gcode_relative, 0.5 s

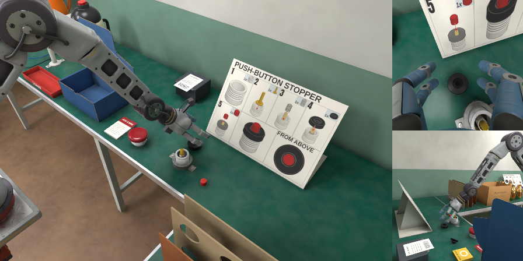R 931 -276 77, 63 -23 -75, -34 -94 0, 77, tips 18 -47 147, 18 46 147, -18 46 147, -18 -46 146. Base. Camera 336 -761 811, 56 46 -69, 64 -77 0

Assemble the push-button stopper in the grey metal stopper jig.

G91 G1 X0.1 Y-0.1 Z-9.2 A0.0 B0.0 C0.0 S76.2
M100 (thumb) 0.0 1.2 0.0
M100 (index) 0.0 -1.4 0.0
M100 (middle) 0.0 -1.4 0.0
M100 (ring) 0.0 1.4 0.0
